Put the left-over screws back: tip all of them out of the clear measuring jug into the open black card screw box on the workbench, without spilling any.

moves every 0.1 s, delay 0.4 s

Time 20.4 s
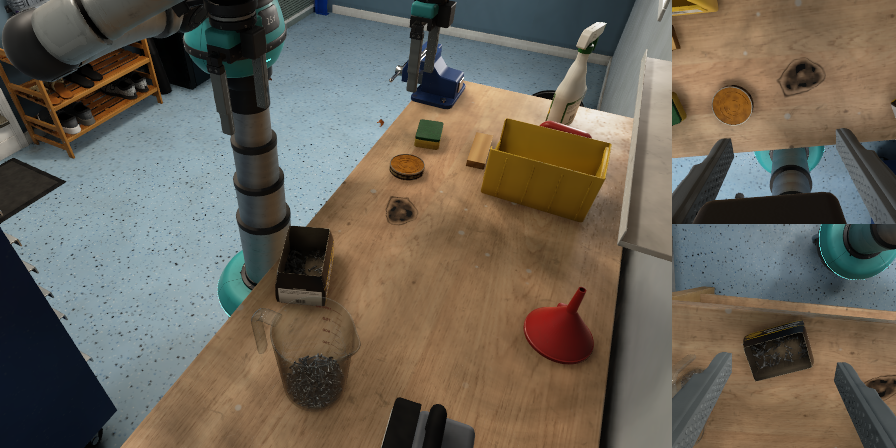C543 R466599418500600500546500589080e404565407 L540605465499600500454500411080e541560531

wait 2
R501501502501501500500
R502501504502501499500
R504502506504502498500
R505503509506503497500
R506503512507504497500
R508502515508505496500
R509502517510506496500
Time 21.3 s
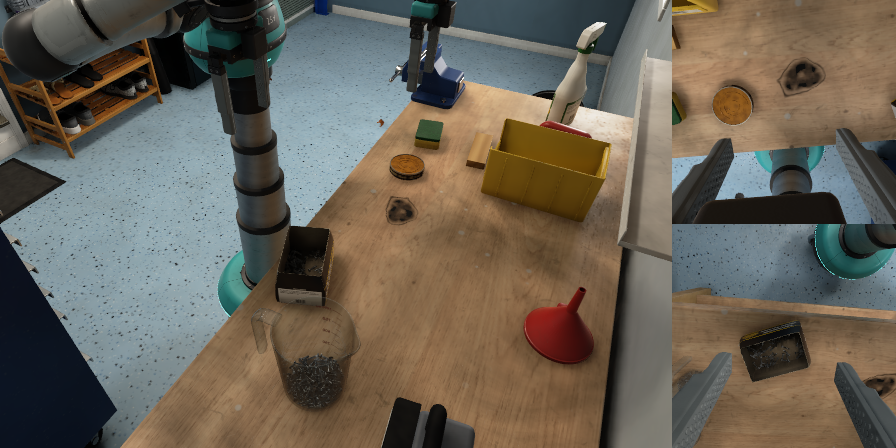C543 R466599420501600502547498588080e404565407 L540605465499600500454500411080e541560531

R510502519512507496500
R512500521514509496500
R513498523516510495500
R514496524518512495500
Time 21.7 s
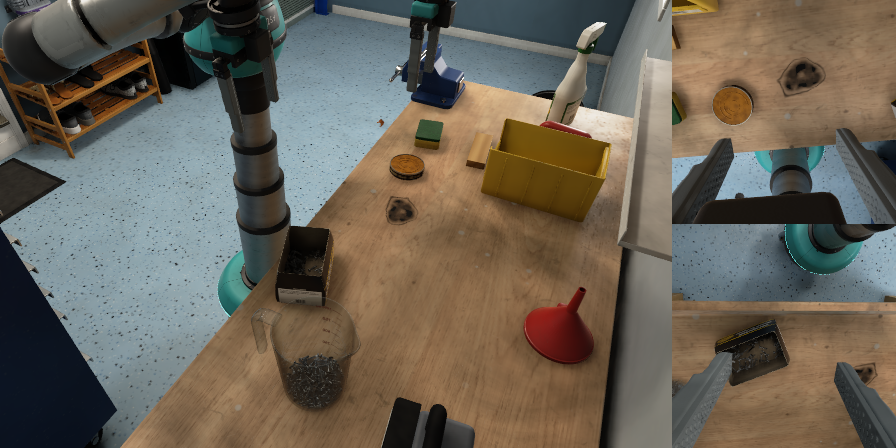C543 R469600425506599513552486584080e404566407 L540605465499600500454500411080e541560531

R515493525519513496500
R515490524520514497500e494502503 Le499500500
R517487523522516497500e492503503
R517484522524518498500e491503504 Le499500500
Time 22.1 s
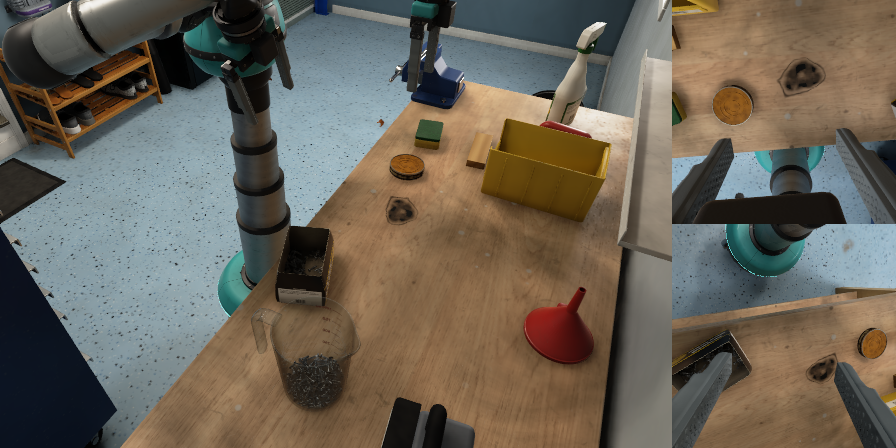C543 R474600435515593533562465570080e403568407 L540605465499600500454500411080e541560531

R519479519525519499500e491504503
R520476515527521501500e491503504
R522473510529522502500e490500505 Le499499500
R522472505530523503500e489500506
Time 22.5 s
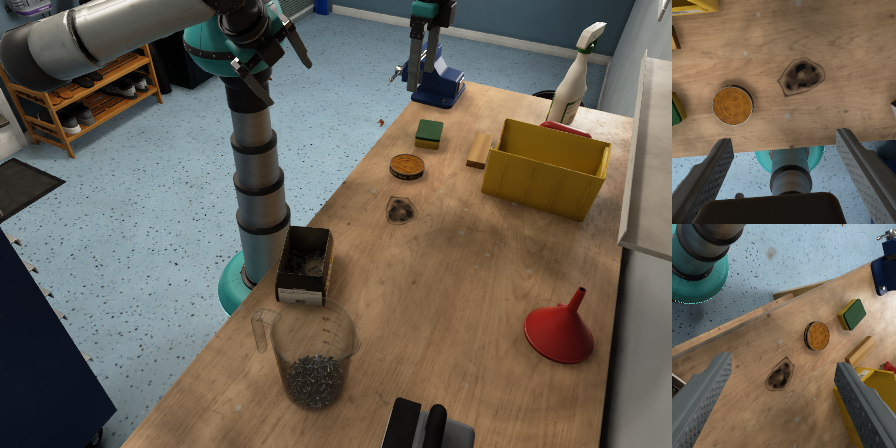C543 R481595445529578555573445540080e400570408 L540605465499600500454500411080e541560531

R522470498531524504500e489498506 Le500500501
R523468491531524504500e489495507 Le500499501
R523470484533525506500e489494507 Le500500501
R523472477534526507500e490493507 Le500500501
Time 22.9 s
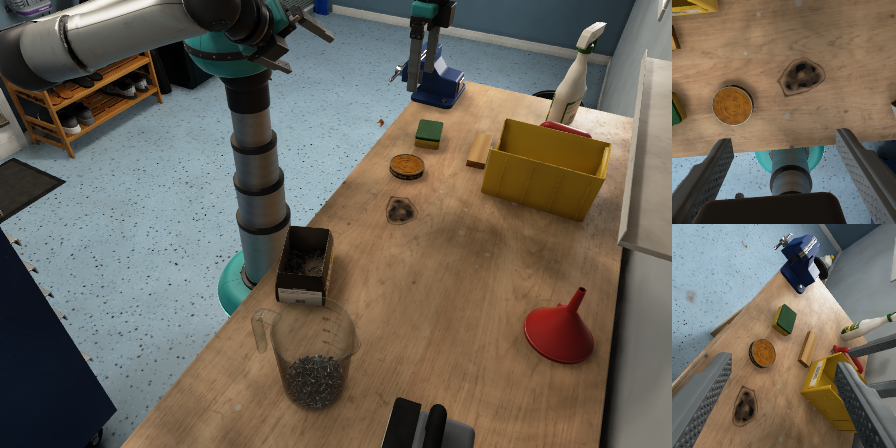C543 R490585451548553570580441490080e397570410 L540605465500600500454500411080e541560531

R521474469534526508500e490491508
R519477464534526508500e491489508
R518481458534526508500e493486507
R516486455534526508500e493484507
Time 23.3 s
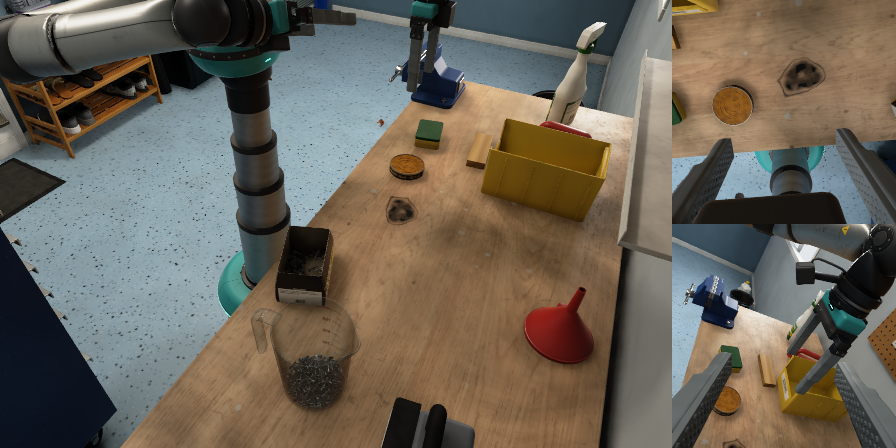C543 R500571446571525566570465438080e392569413 L540605465499600500454500411080e541560531

R513491452534526508500e494481507
R509496450534526508500e495480507
R507501449533527507500e498479506
R505506450532527507500
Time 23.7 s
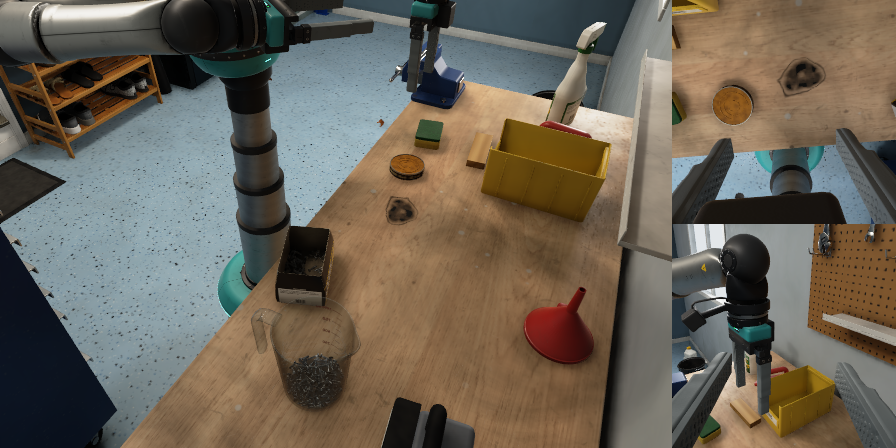C543 R509562430590508542541514410080e389564416 L540605465499600500454500411080e541560531

R502512452531526508500
R498517455531527507500
R495521459530527507500
R493524464527527507500
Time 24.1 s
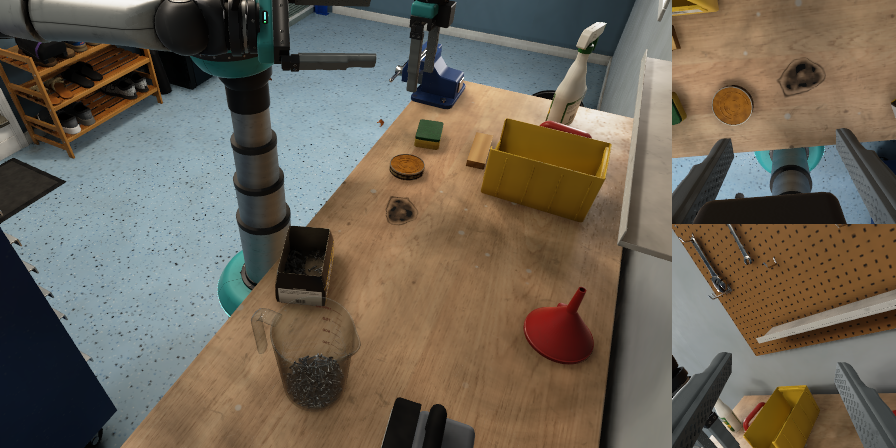C543 R513561408600507507501561421080e387555418 L540605465500600500454500411080e541560531

R491528467525527507500
R489531473523526507500
R486532477520526508500e520480498
R484532481516525510500e523478499
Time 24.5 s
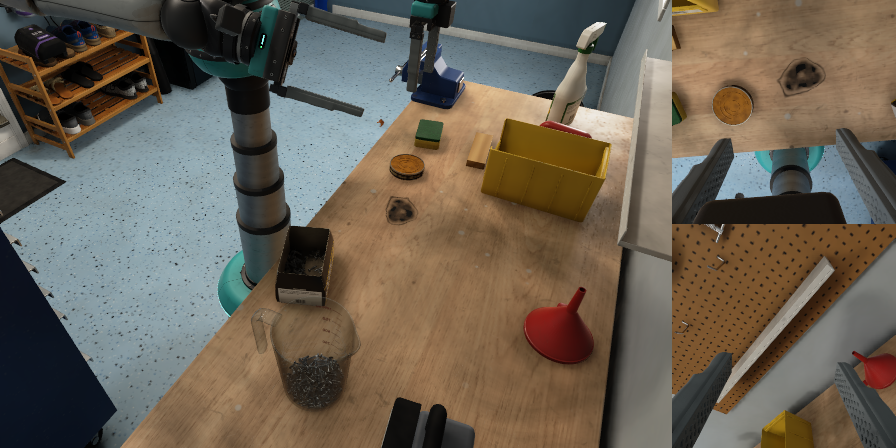C543 R512569389594523474468587462080e390545420 L540605465500600500454500411080e541560531

R483531484512523511500e524482498
R481530486507520513500e525485497
R479527488503517516500e527486497
R480524491501515518500e528488497
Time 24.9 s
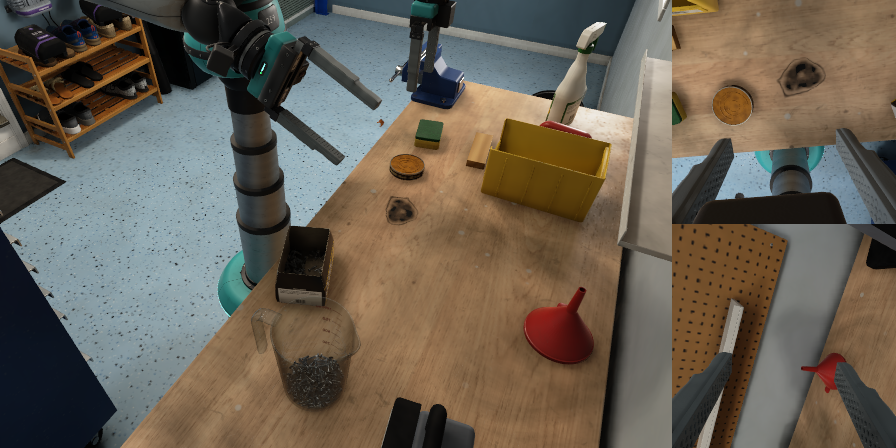C543 R507583378574546451451587507080e397537419 L540605465500600500454500411080e541560531

R481521494499512519500e528490497
R482518496497509520500e528492497
R482515498497506520500e527495497
R484514500498505520500e527496497
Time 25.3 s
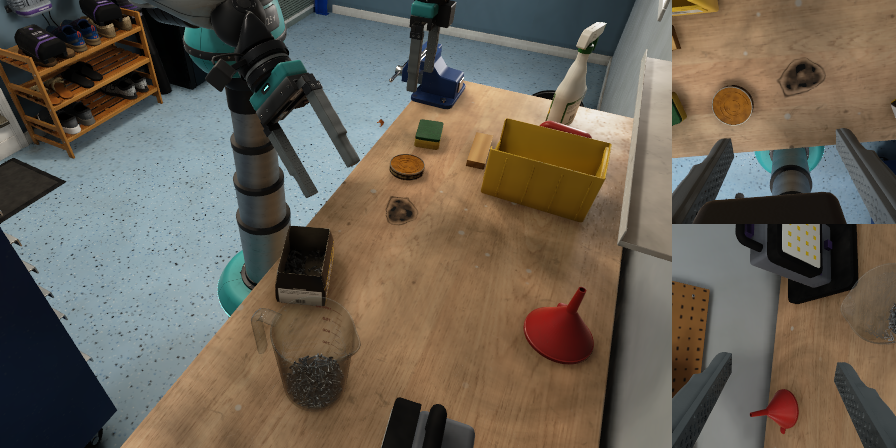C543 R498595372546563438440574530080e408530418 L540605465500600500454500411080e541560531

R486513502498504520500e528498497
R487512504498503519500e526500498
R488510506499503517500e524502498
R490509507499502516500e523503498
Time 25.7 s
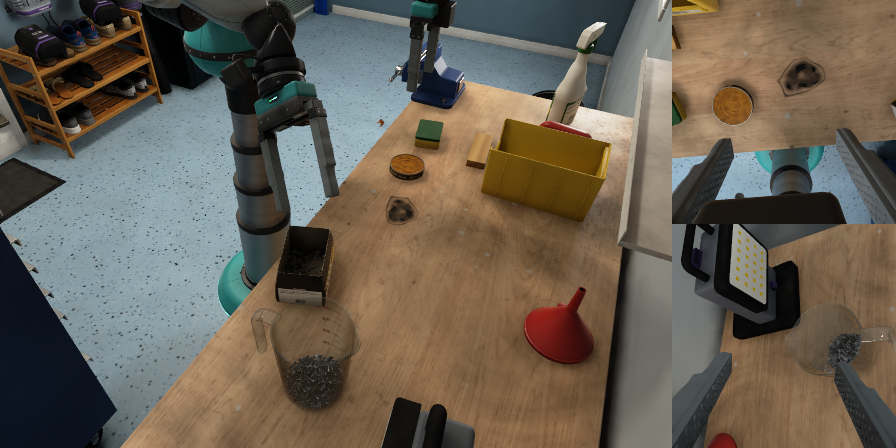C543 R490603370518570431425555536080e420527417 L540605465500600500454500411080e541560531

R491509507500502515500e521504498
R492507507500502514500e519504498
R493506508500501512500e517504499
R494506508500500511500e515504499
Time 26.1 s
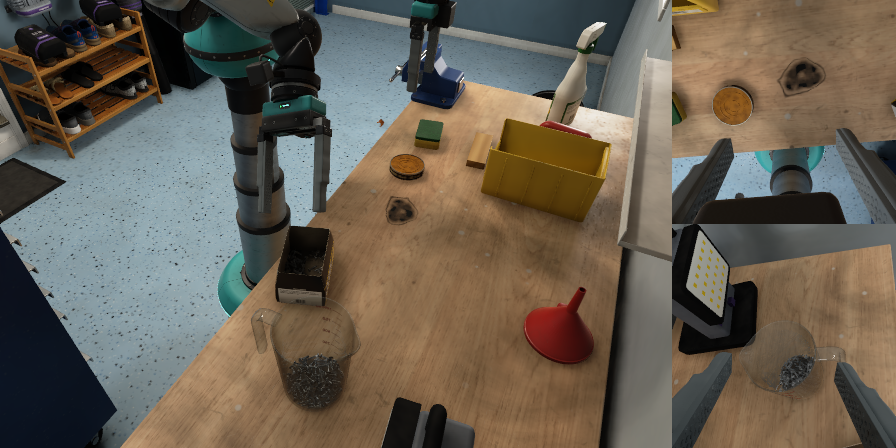C543 R485607372495570429414533539080e431526416 L540605465500600500454500411080e541560531

R495505507500500509500e512504499
R496504505501501507500e510504499
R497503504501501506500e508503499
R498502504500500505500e507502500
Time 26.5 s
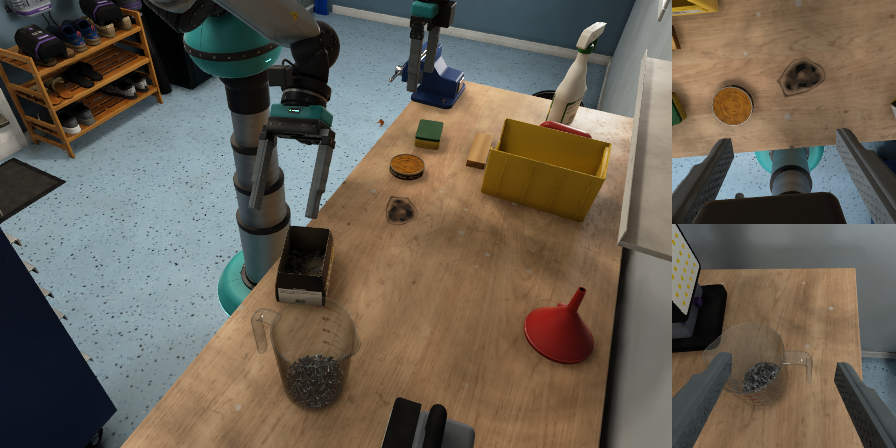C543 R481610376480567428410516540080e440528415 L540605465500600500454500411080e541560531

R499501503500500503500e504501500
hold
hold
hold
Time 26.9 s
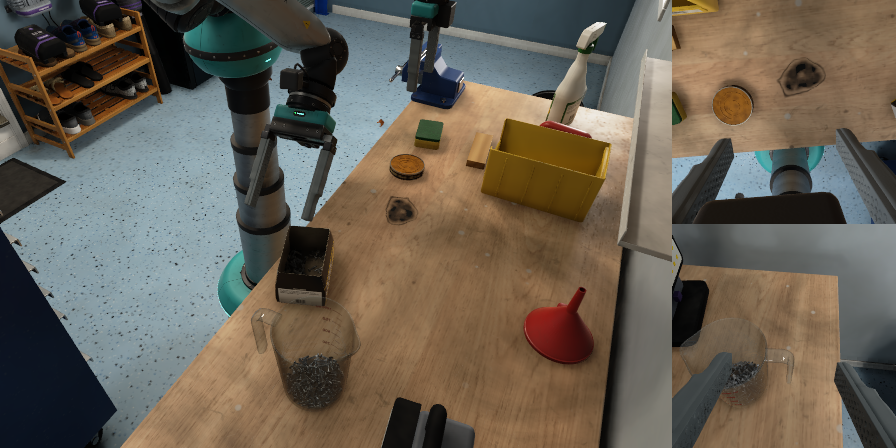C543 R480612378472565429409506541080e444530415 L540605465500600500454500411080e541560531

R500504500e500504500 L500504500e500505500
R500511500e500512500 L500511500e500512500
R500519500e500519500 L500519500e500519500
R500525500e501523499 L500525500e500523500
R500526500e503524499 L500527500e501524500
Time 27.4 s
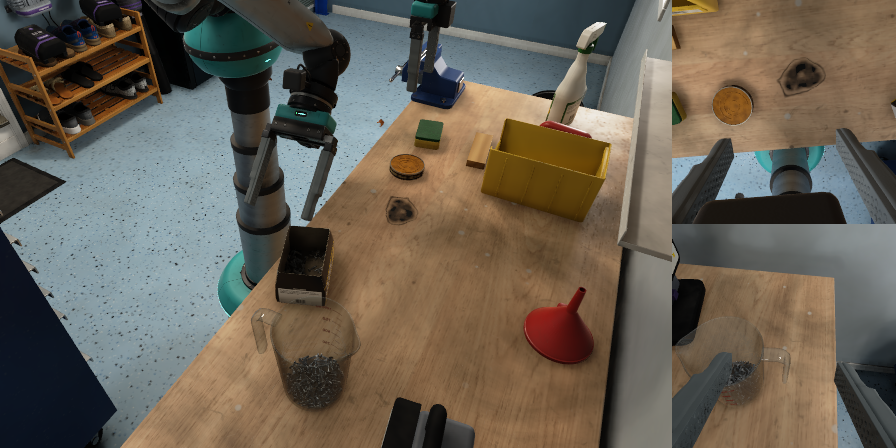C543 R479612378471564429409504541080e445530415 L540605465499600500454500411080e541560531

R500524500e502522500 L500524500e500523500
R500522500e501521500 L500521500e500522500
R500519500e499520500 L500518500e500519500
R500518500e499519500 L500518500e500519500
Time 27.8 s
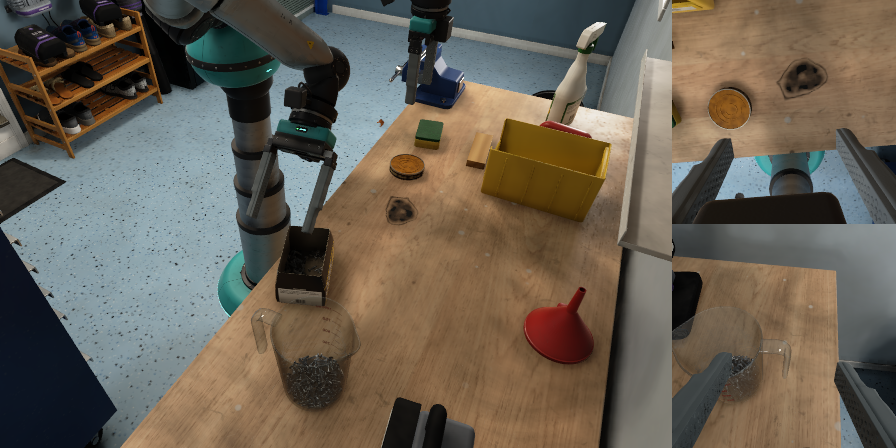C543 R479620378471564429409504541080e446537415 L540613465499600500454500411080e542567531

R500514500e497517501 L500514500e499517499
R500507500e497510501 L500507500
hold
hold
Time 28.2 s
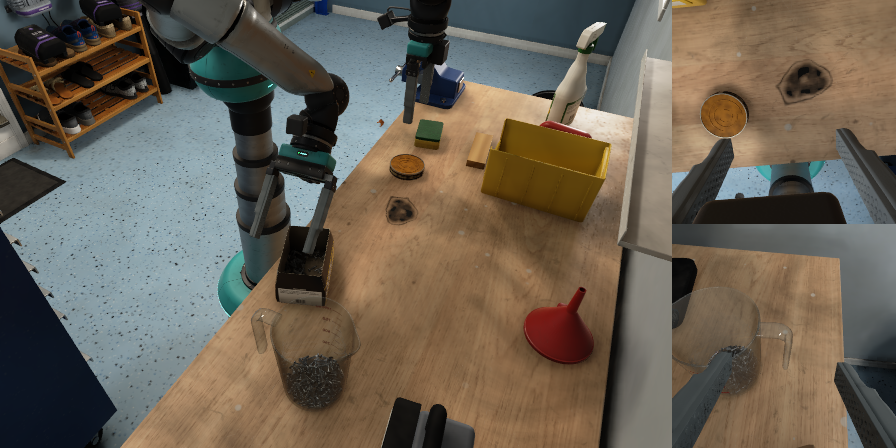C543 R479630378471564429409504541080e446547415 L540623465499600500454500411080e542577531

hold
hold
R499504500500500500460
R498508499500500500460e498509494
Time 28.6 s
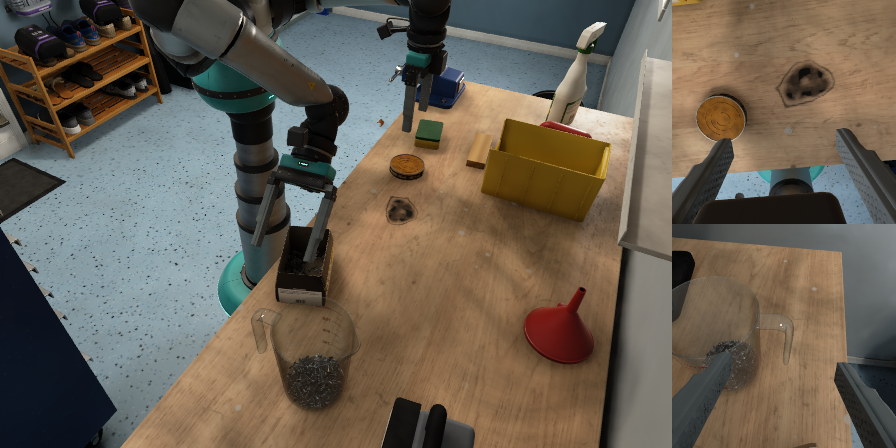C543 R479633378471564429409504541080e445551415 L540626465499600500454500411080e541581531

R497513499500500501460e496516490
R496517499500500501461e496520488
R496518498e497519489
R496519497e499515492
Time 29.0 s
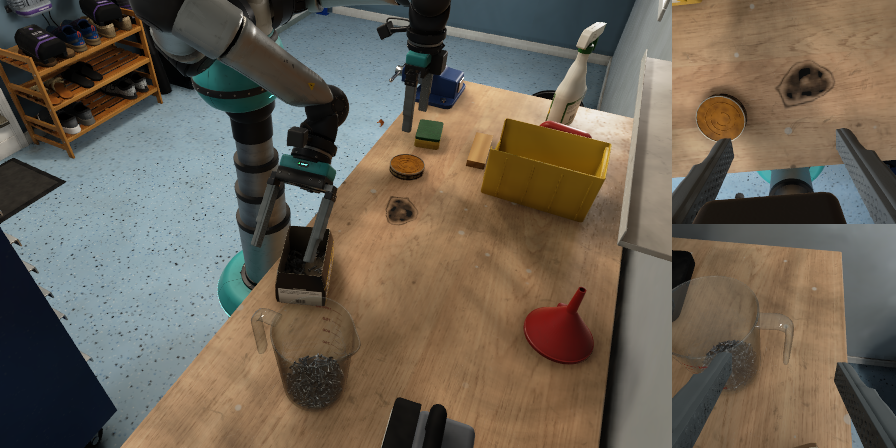C543 R479634378471564429409504541078e446551415 L540626465500600500454500411080e541581531

R495519490e499512494
R493519483
R490521477
R489523475e498510496
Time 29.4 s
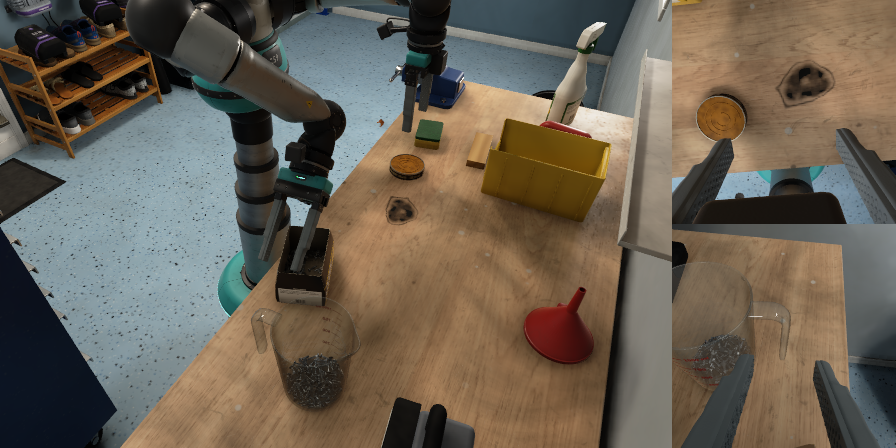C543 R478641378470564429409503541042e444559410 L540626465499600500454500411080e541581531

R490522476
R491521477
R492518480
R492515483
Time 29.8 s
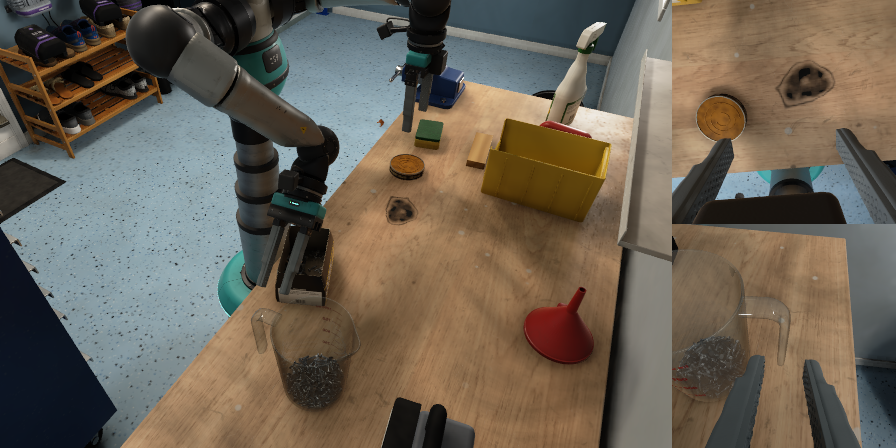C543 R475649371470564429409503541030e443565407 L540626465499600500454500411080e541581531

R495511488
R497507492
R498503496
hold
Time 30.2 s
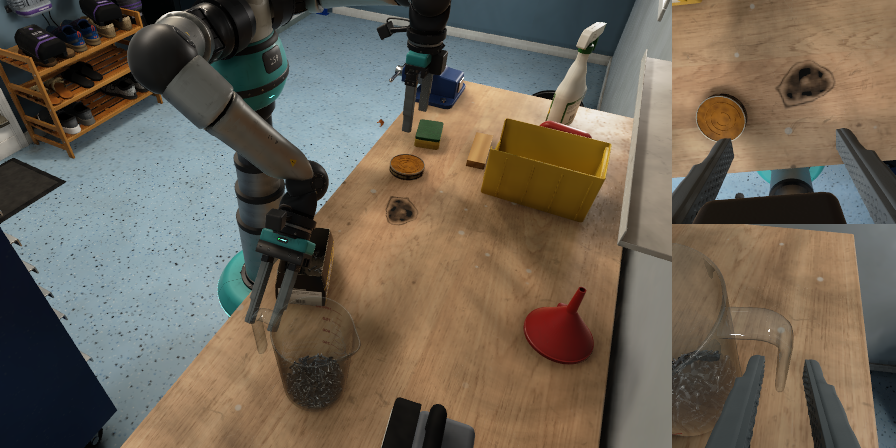C543 R471658361470564429409503541030e443570406 L540626465499600500454500411080e541581531

hold
R501500500500500500470
hold
hold
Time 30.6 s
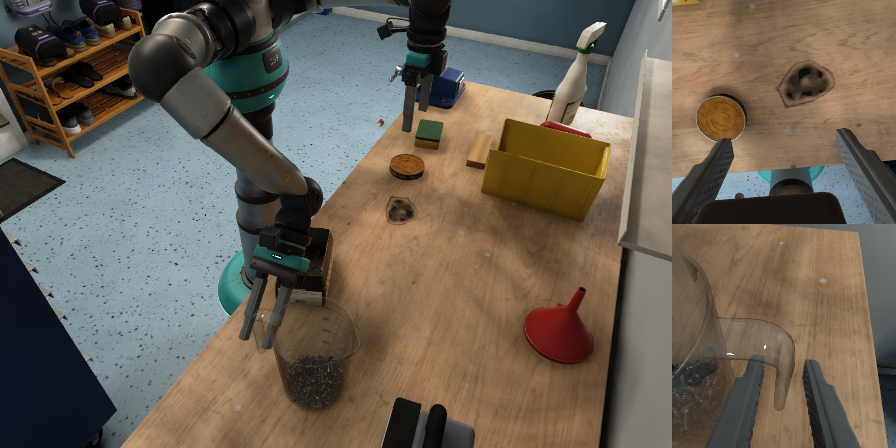C543 R469662357470564429409503541030e443572405 L540626465499600500454500411080e541581531

hold
hold
R500500500
hold
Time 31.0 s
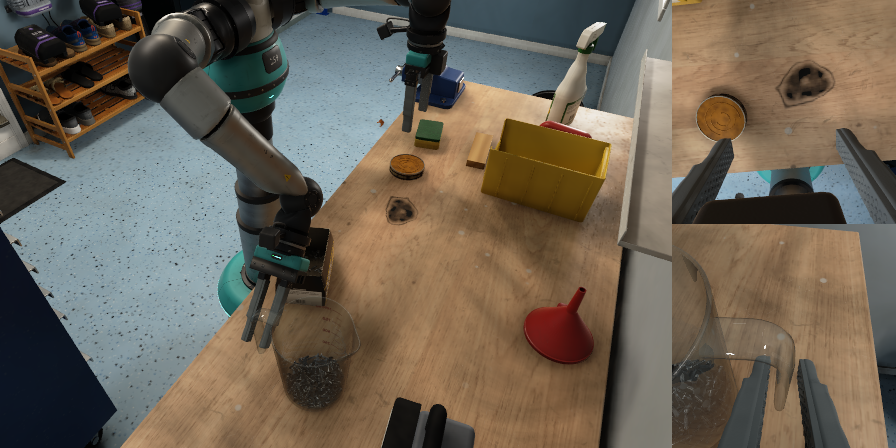C543 R469662357470564429409503541017e443572405 L540626465499600500454500411080e541581531

hold
hold
R500497500
R500492500
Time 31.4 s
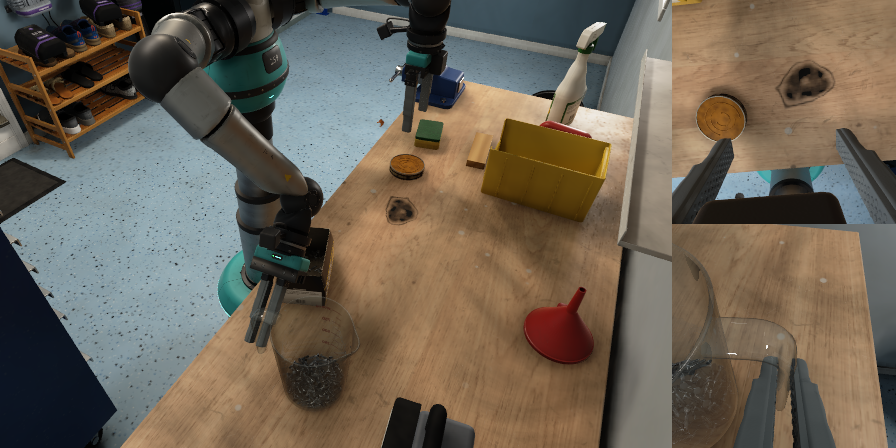C543 R469662357470564429409503541010e443572405 L540626465499600500454500411080e541581531

R501481500500498500500 L500500500
R501473499500495502500
R501470498501491505500
R503471498502487508500
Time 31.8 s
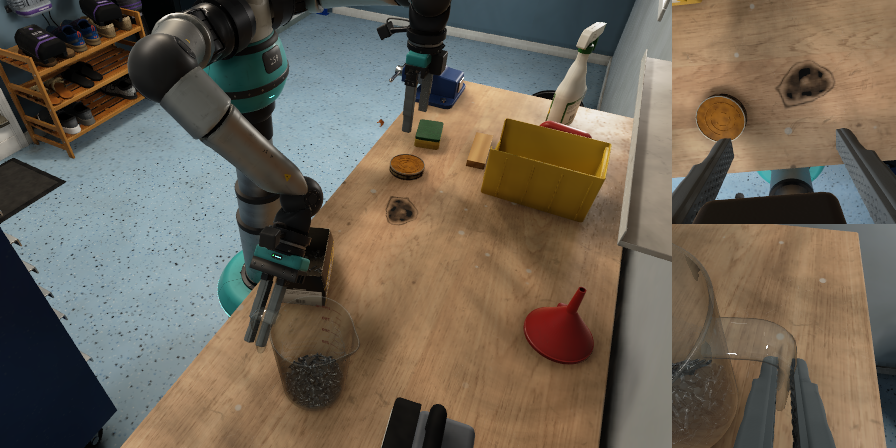C543 R469661357470564430409502541010e443572405 L540626465499600500454500411080e541581531

R504475497502485509500
R504479497501484510500
R505482497501485510500
R507483497501485510500
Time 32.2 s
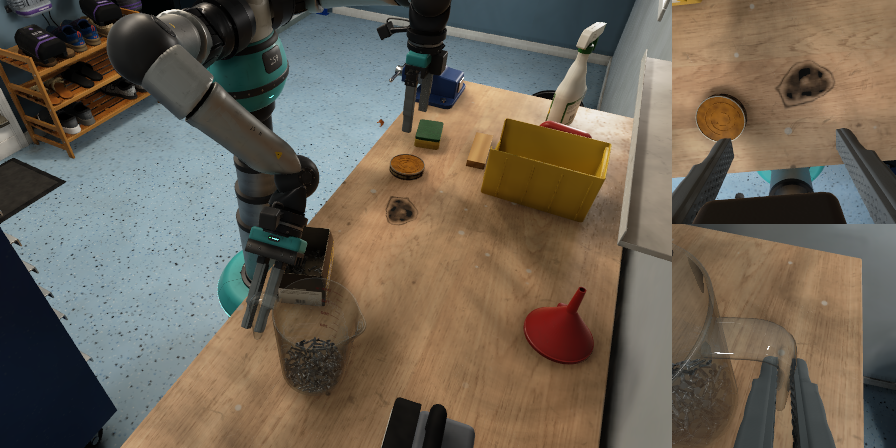C543 R469650357474564428405496531010e437566406 L540626465499600500454500411080e541581531

R508484497500485509500
R507486498499485508500
R508487499499485509500
R509487499498485509500
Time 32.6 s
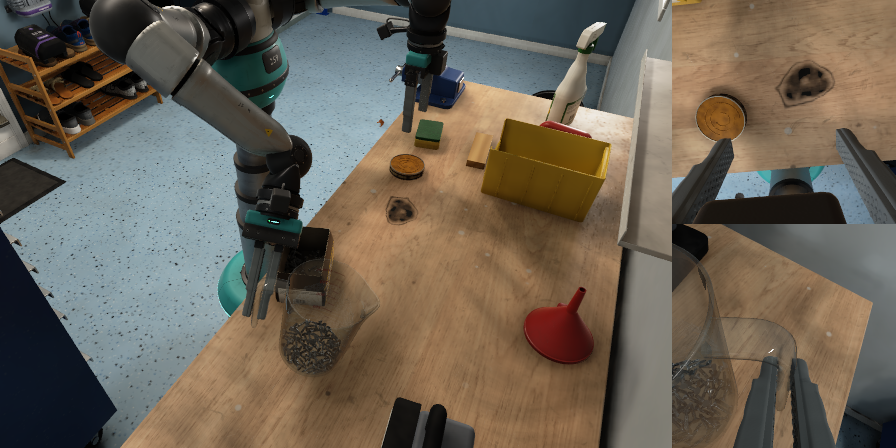C543 R471642355481563425402480508010e433560409 L540626465499600500454500411080e541582531

R510487499497485509500
R510488500497485509500
R511489500497485509500
R511490501497485508500
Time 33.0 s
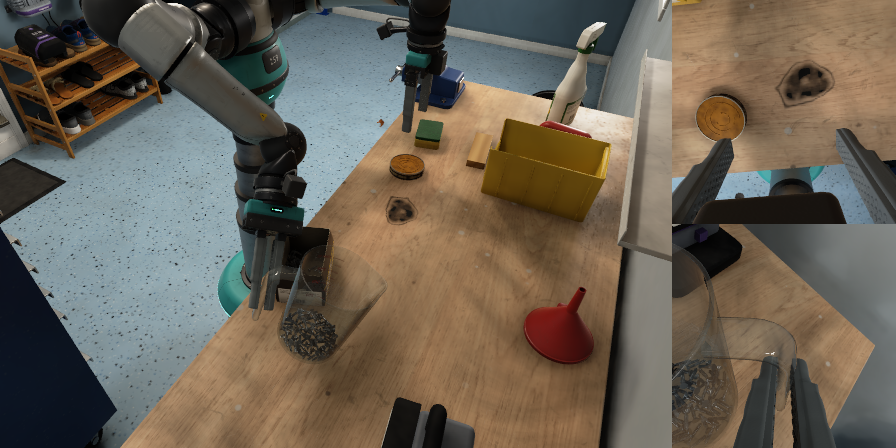C543 R475636354490560421407465486010e432555411 L540626465499600500454500411080e541582531

R511489501496484508500e489499500
R512490502496484508500e486502498
R512491503495485507500e491500501
R513491504494484507500
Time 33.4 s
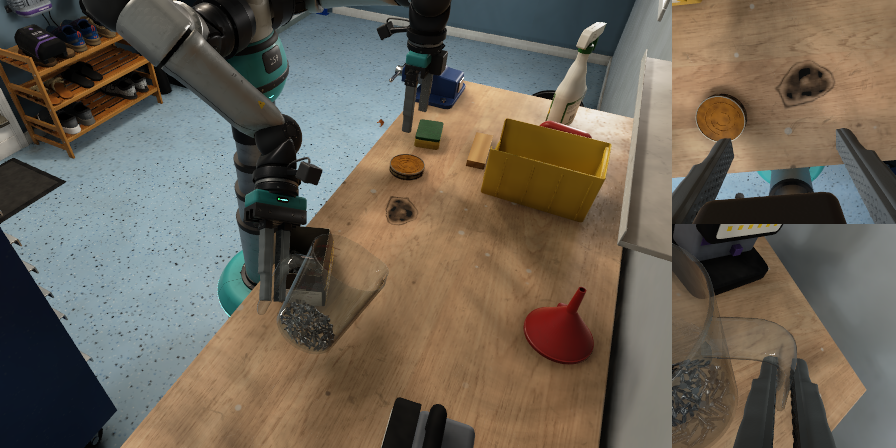C543 R479631354500556417419452467010e431551414 L540626465499600500454500411080e541582531

R513491505495484507500
R512491505495484507500
R512492506494484506500
R513492507493484505500
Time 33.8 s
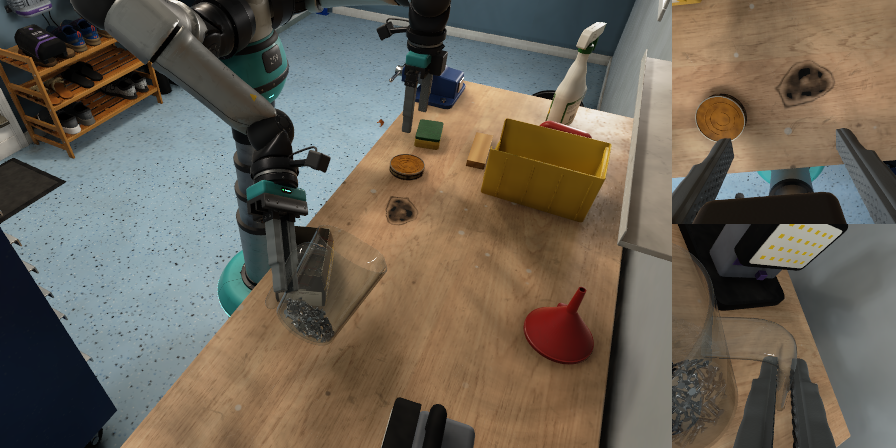C543 R485627355515551415435440453010e428550414 L540627465499600500454500411080e541581531

R513492508493484504500
R512493508494484505500
R512493508494484504500
R512493509493483504500
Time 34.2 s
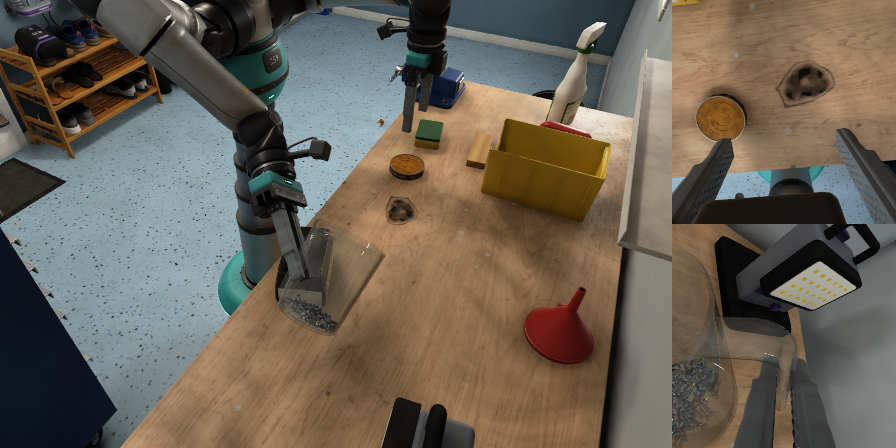C543 R490624358531545416455430445010e425548416 L540626465499600500454500411080e541581531

R511494511493483503500
R511494511492484502500
R511494511492484502500
R511494511493483502500
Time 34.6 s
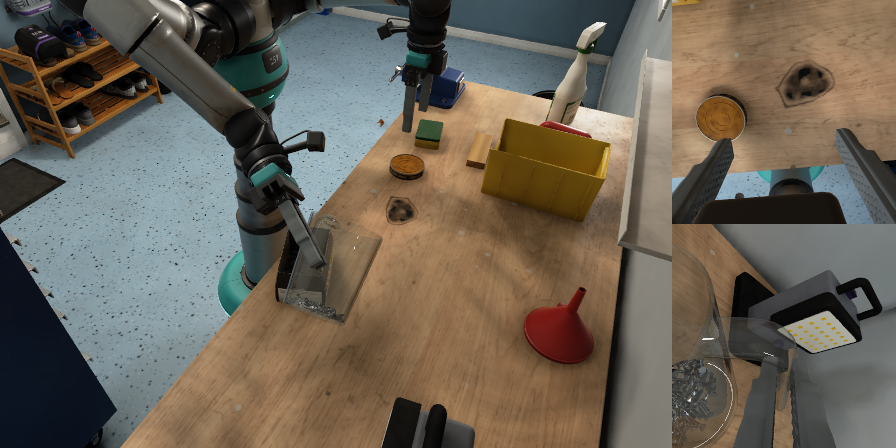C543 R496621361549539422474422444010e421548417 L540626465499600500454500411080e541581531

R510494512493483501500
R509494513493483501500
R508495513494483500500
R508495513494483499500
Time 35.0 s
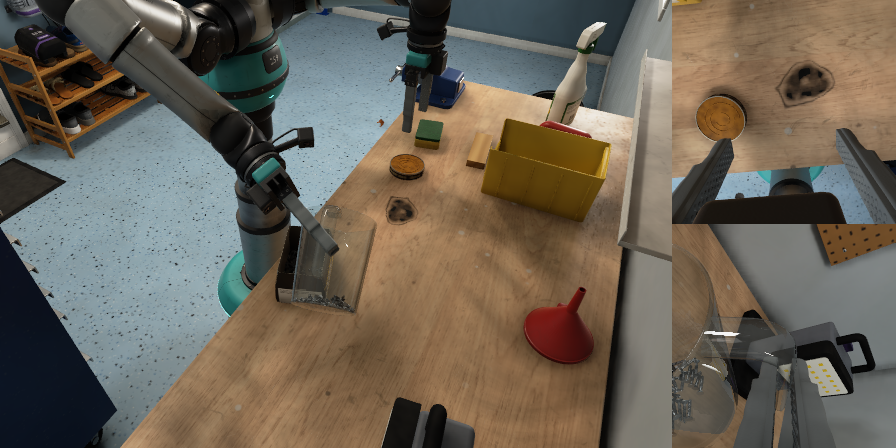C543 R501619366566533433491415449010e415550416 L540626465499600500454500411080e541581531

R507496513493483499500
R507495513493483499500
R506496513495485499500e483526498
R505497512495486498500e486525498
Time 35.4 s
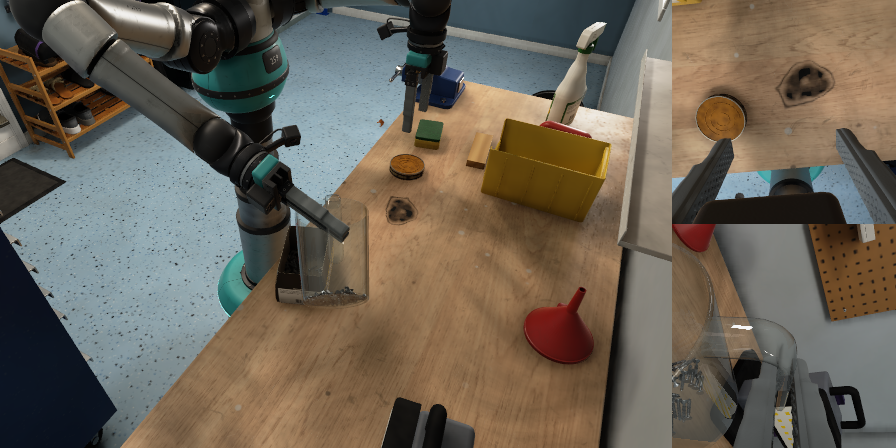C543 R505616372582528449504410456010e406556416 L540626465499600500454500411080e541581531

R504498510495487498500e490523498
R503499508496489499500e496516498
R503498507496490499500e503501498
R503499508496490498500e509492497
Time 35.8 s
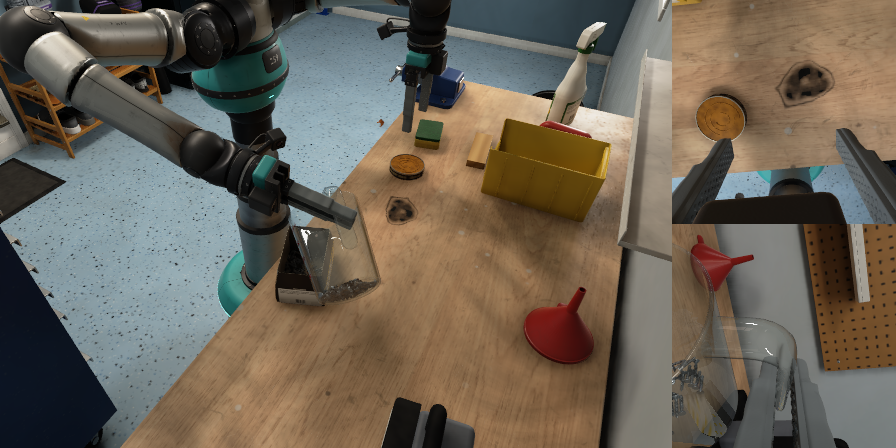C543 R507615378592523469511407466010e397567415 L540626465499600500454500411080e541581531

R503499511496488498500e512492496
R503500512495486498500
R502501511496487498500
R501503509497491498500
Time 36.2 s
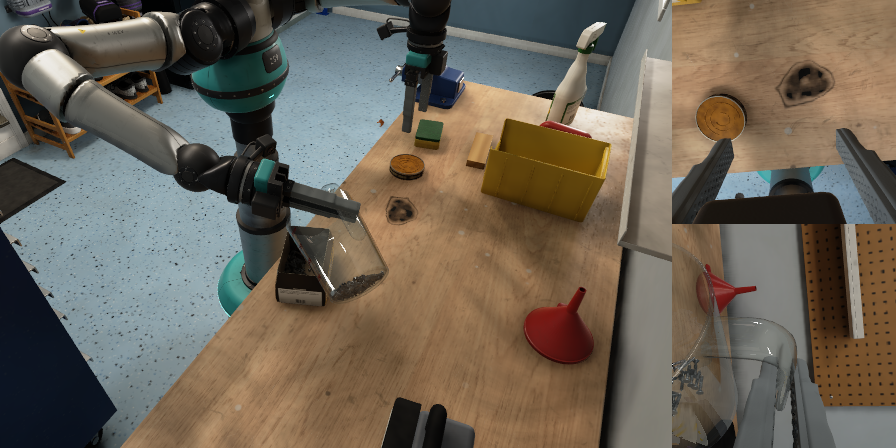C543 R509614381597519484514405474010e395573414 L540626465499600500454500411080e541581531

R501502506497494498500
R501500503
R500500502499498499500
R500499501
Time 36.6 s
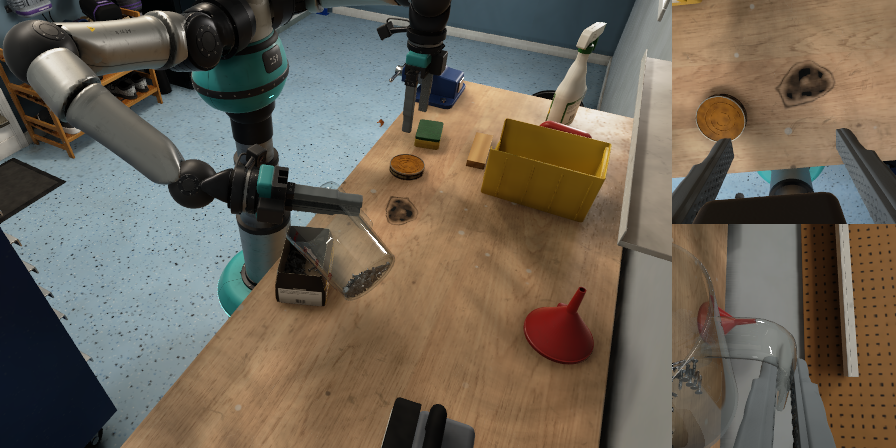C543 R510615386599516501515403482010e399570412 L540626465500600500454500411080e541581531

R500499500500500500500
hold
hold
hold
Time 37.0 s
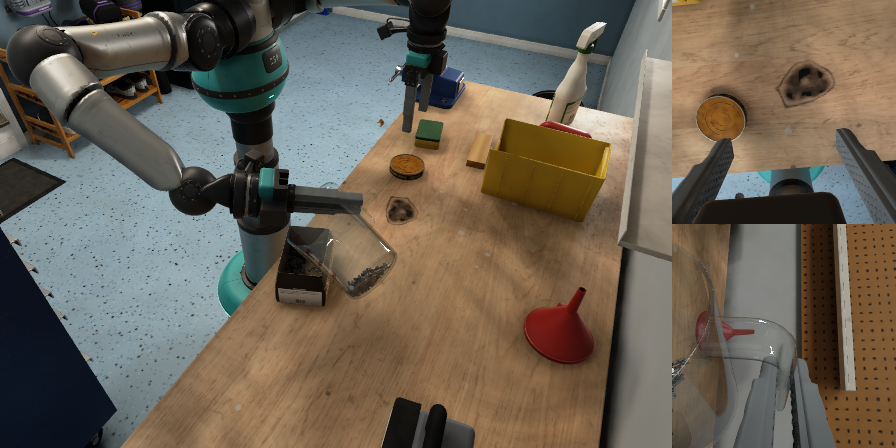C543 R510616387599514506514402485010e400572411 L540626465499600500454500411080e541581531

hold
hold
R498499502499500498500
R496499504497500497500
